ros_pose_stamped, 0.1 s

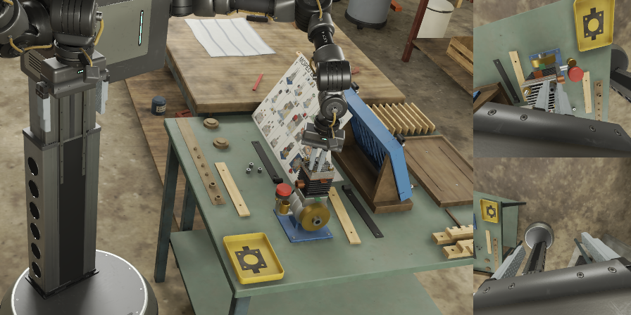R 477 -352 1391, 0 0 -100, 0 -100 0, 110. L 581 370 1046, 0 0 -100, -80 -60 0, 12. Base. Camera 1392 -956 2086, -52 63 -57, 69 71 15
right_pose: {position: {x: 0.4765, y: -0.3522, z: 1.3909}, orientation: {x: -1.000, y: 0.000, z: 0.000, w: 0.000}}
right_gripper: {position: 0.1100}
left_pose: {position: {x: 0.5813, y: 0.3703, z: 1.0457}, orientation: {x: -0.894, y: 0.448, z: -0.001, w: 0.000}}
left_gripper: {position: 0.0119}
base: {forward: 0.0000, left: 0.0000, turn_left: 0.000}

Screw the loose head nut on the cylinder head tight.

right_pose: {position: {x: 0.4770, y: -0.3520, z: 1.3908}, orientation: {x: -1.000, y: 0.000, z: 0.000, w: 0.000}}
left_pose: {position: {x: 0.5815, y: 0.3703, z: 1.0460}, orientation: {x: -0.736, y: 0.677, z: -0.001, w: 0.000}}
left_gripper: {position: 0.0000}
base: {forward: 0.0001, left: 0.0000, turn_left: 0.000}
